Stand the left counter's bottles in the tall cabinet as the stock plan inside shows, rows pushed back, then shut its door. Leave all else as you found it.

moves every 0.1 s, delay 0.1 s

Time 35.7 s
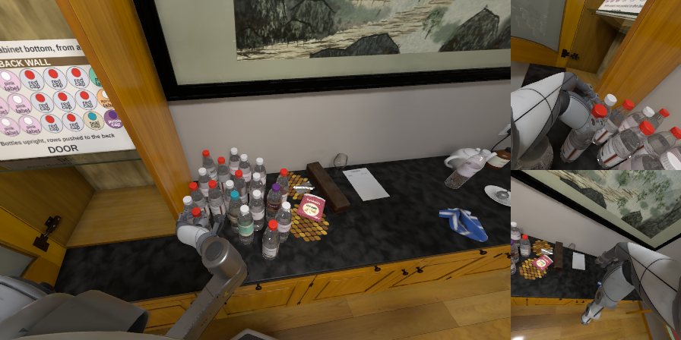C545 R610538299500600500528500596104t509490633i525612635m507613635r489613631e654535224 L450645343495549587600500505023t515469634i525429635m506432635r490456569e433646232 E516545

L498489499t502478493r500500497e492500511
L498491499t502477493r500500497e496501508
L499494499t501477493r500500497e498501505
Lt501477493r500499497
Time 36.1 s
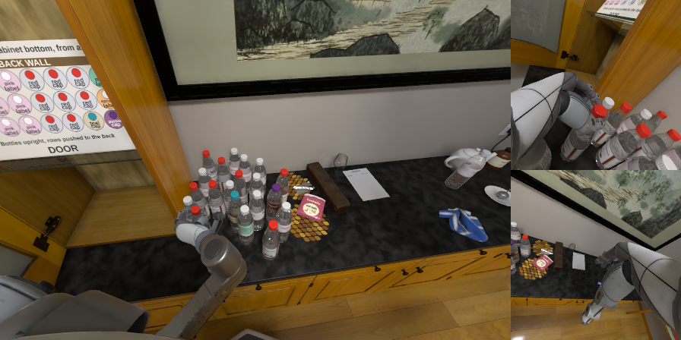C545 R610538299500600500528500596104t509490633i525612635m507613635r489613631e654535224 L450642343495549587600500505022t515469634i526429635m506432635r490456565e429646235 E516545

Lt501477493r500499497
Lt501477493
L498499498t501477493r499499498
L492498493t501477493
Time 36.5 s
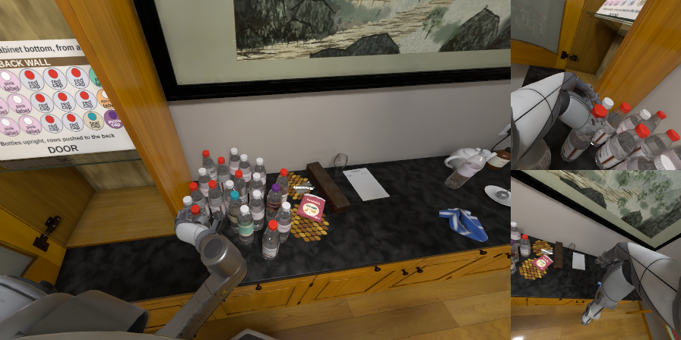C545 R610538299500600500528500596104t509490633i525612635m507613635r489613631e654535224 L450642343495549587600500505022t515470634i526430635m506432635r490455561e429646236 E516545

L484497487500501500500t501477493r499498499
L473497485500503500500t501477493m500510496
L463496486501503500500t501477493e463487479
L453495493501503500500t501477493e456483483
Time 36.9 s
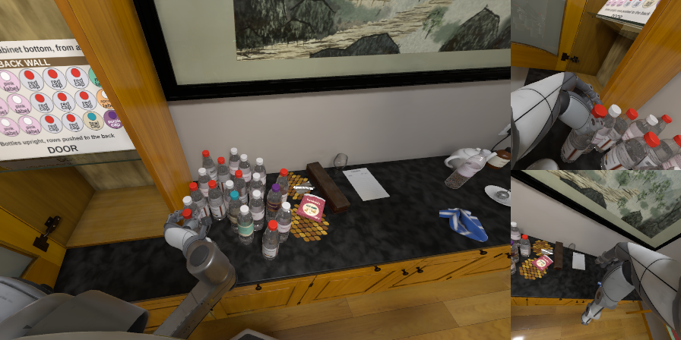C545 R610538299500600500528500596104t509490633i525612635m507613635r489613631e654535224 L442641338498549587600500503022t515470634i526430635m506432635r489453560e423644230 E516545

L446495501500504500500t501477493e452480487
L445496510500504500500t501477493e453479494
L447496517500504500500t501477493e456479501
L449495524501503500500t501477493e460480508
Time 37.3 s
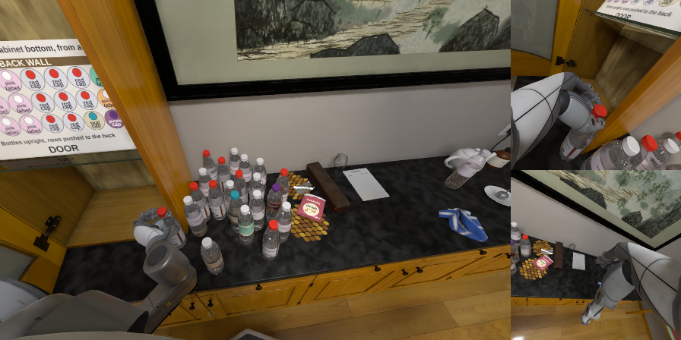C545 R610538299500600500527500596104t509490633i525612635m507613635r489613631e654535224 L420640341503549587600500496022t515470634i526430635m507432635r489453560e403635224 E516545

L451495528501503500500t501477493e469484511
L453496531500503500500t501477493e482491511
L454496533500503501500t501477493
L455496534501503501500t501477493
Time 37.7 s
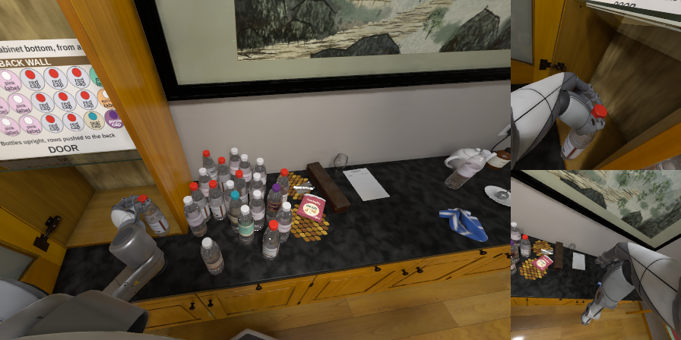C545 R610538299500600500528500596104t509490633i525612635m507613635r489613631e654535224 L400639353509549587600499491022t515470634i526430635m507432635r489453560e390628227 E516545

L456496536501504500500t501477493
L457497537500504500500t500477493e487494524
L457497537500503500500t500477493e488494526
L457497537500503500500t500477492m500509496e485490529
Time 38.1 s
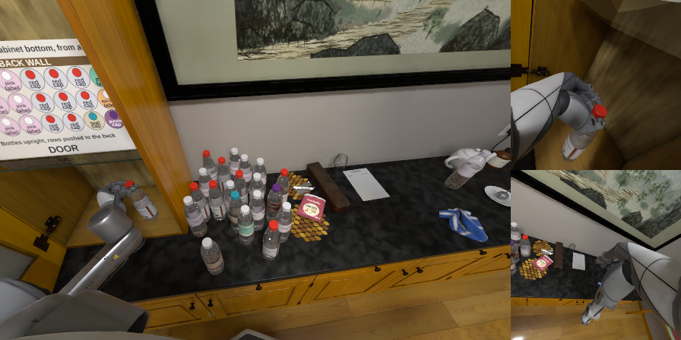C545 R610538299500600500528500596104t509490633i525612635m507613635r489613631e655535224 L382638370514548586599499484022t515470634i526430635m507432635r489453560e382624236 E516545

L458496538501503501500t500477492e483487532
L462497538501502501500t500477492e486488535
L467499539500501500500t500477493e491490538
L474500537t500478493m499510496e497494538
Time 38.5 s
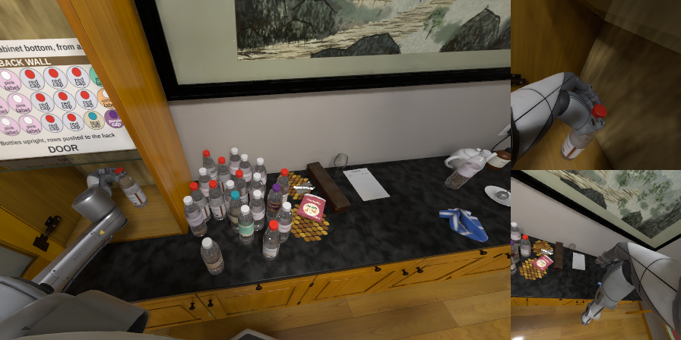C545 R610538299500600500528500596104t509490633i525612635m507613635r489613631e655535224 L366638386518548586598500480022t515469634i526430635m507432635r489453560e375619249 E516545

L482501533t500478493e502497534
L488501526t500478493
L491500520t500478493
L494500515501500500500t500478493
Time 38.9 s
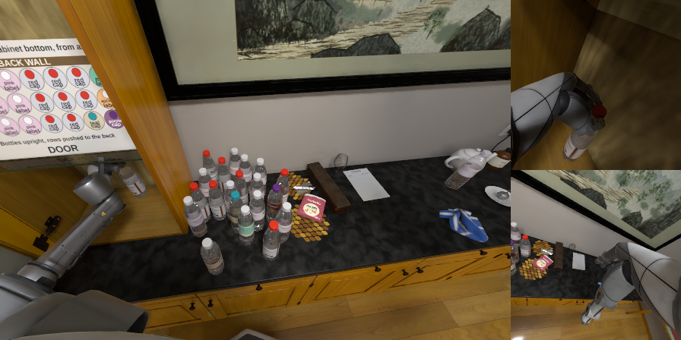C545 R610538299500600500528500596104t509490633i525612635m507613635r489613631e655535223 L358640400519548586598499479022t515469634i526430635m507432635r489453560e375617262 E516545

L495500512t500478493
L496500509t500478493
L497499508t500478493
L498500505t500478493
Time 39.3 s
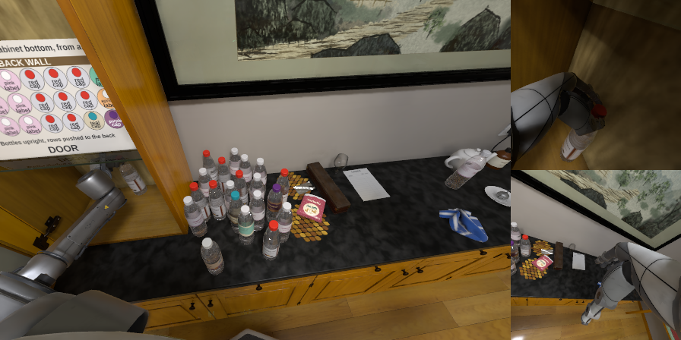C545 R610538299500600500528500596104t509490633i525612635m507613635r489613631e655535223 L356641406519547586598499479022t515469634i526430635m507432635r489453560e377617269 E516545

L500501501t500480494i498510497m500509497
L501501498499500500500t500491498i499505499m500504499
Lt500501500i501500500m499500500
L500500498i500499500m500499500
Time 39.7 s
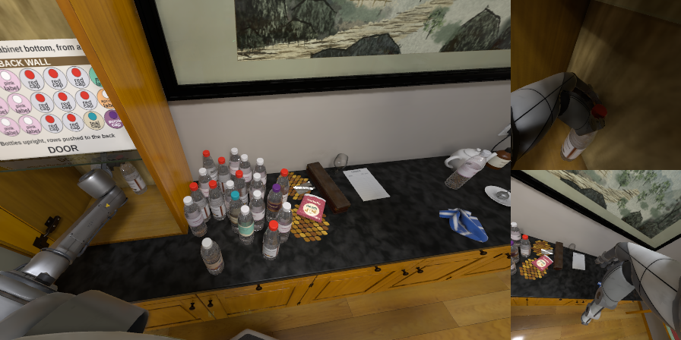C545 R610538299500600500528500596104t509490633i525612635m507613635r489613631e654535223 L355641407519548586598499479023t515470634i526429636m507431635r489453560e377618271 E516545

hold
Lt500500499i499499500m500499500
L500500499t500501500i500498500m500498500
Lt499505500i500494500m500493500r500501502
